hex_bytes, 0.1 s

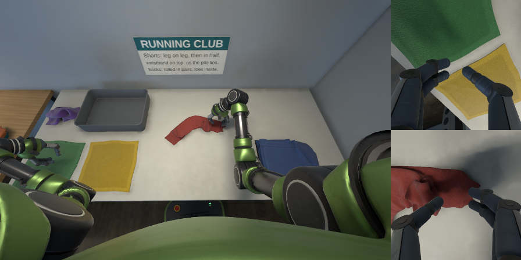R 136 768 477, 4 100 0, 99 -4 -12, 40, tips 0 -29 145, 12 28 147, -12 28 147. L -672 691 235, 0 100 0, 61 0 79, 20, tips 0 19 145, 12 -18 147, -12 -18 147. Base. Camera 1619, 0 88 48, 100 0 0

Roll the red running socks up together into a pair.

7F8802857800800800AD7800800800800800800800800800800800800800800800D7D800800800800800800800800800800800800
